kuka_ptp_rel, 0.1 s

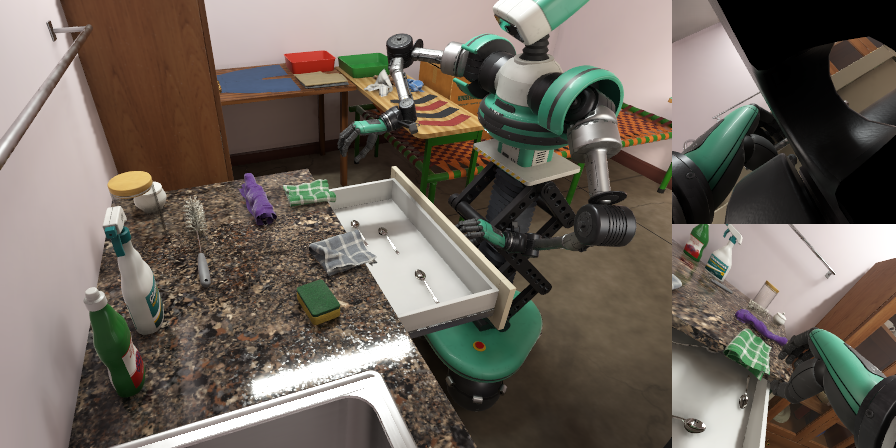R joints 101 58 -117 133 5 -71 102, 505 -151 237, 53 -1 -85, 85 -1 53, 36, tips 15 22 124, 21 72 126, 4 72 126, -13 73 122, -28 75 109. L joints 33 52 -120 107 -98 -89 131, 256 106 32, 81 -36 -46, -42 19 -89, 30, tips 15 -24 124, 19 -70 125, 4 -68 125, -13 -68 121, -27 -67 109. Torso joints 294. Base. Camera 941 994 826, -26 -78 -57, -95 32 -1

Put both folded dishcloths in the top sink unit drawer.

R: GRIP(35.9)
L: GRIP(29.4)
L: SET_index({index_x 1.1, index_y 0.2, index_z 0.6})
